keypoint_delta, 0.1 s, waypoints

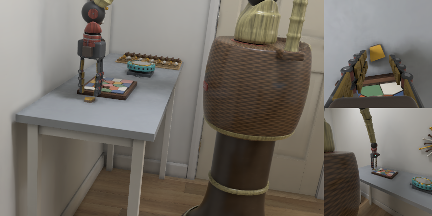R -228 411 1438, 0 100 0, -97 0 24, 49. Base. Camera 457, 3 30 95, 99 -10 0

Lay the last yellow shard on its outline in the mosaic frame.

R500507500500500500500500499 B501499500
